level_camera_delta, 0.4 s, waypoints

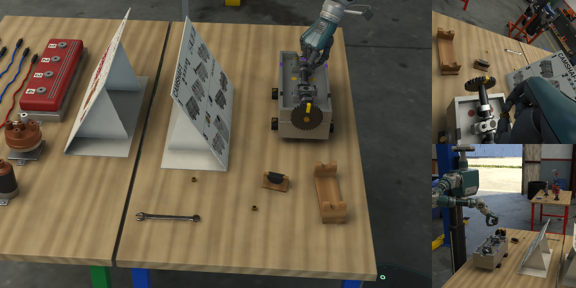R 292 1079 1637, 0 100 0, -69 0 -73, 3, tips 17 34 106, 19 58 107, 6 45 64, -10 42 58, -22 41 52. Base. Camera 1308, 0 64 77, 100 0 0

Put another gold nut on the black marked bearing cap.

R501500500500495500497t500503499i501496498m500500500r500499500l501499501 B500500501
